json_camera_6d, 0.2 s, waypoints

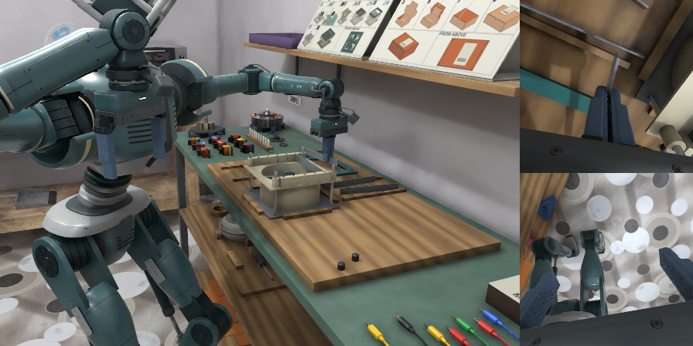R -207 -20 770, -1 94 33, -45 29 -84, 110. L 211 -51 1428, 0 94 33, -84 18 -51, 2. Base. Camera 1333, 1 -95 -33
{"right": {"position": [-0.207, -0.020, 0.770], "rotation": [0.892, 0.152, -0.425, -0.452, 0.290, -0.844], "gripper": 0.110}, "left": {"position": [0.211, -0.051, 1.428], "rotation": [0.541, 0.274, -0.795, -0.841, 0.179, -0.510], "gripper": 0.002}, "base": [0.000, 0.000, 0.000]}

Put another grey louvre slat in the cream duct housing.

{"right": {"position": [-0.207, -0.020, 0.770], "rotation": [0.892, 0.152, -0.425, -0.451, 0.290, -0.844], "gripper": 0.110}, "left": {"position": [0.194, -0.064, 1.380], "rotation": [0.502, 0.281, -0.818, -0.865, 0.162, -0.475], "gripper": 0.000}, "base": [0.000, 0.000, 0.000]}
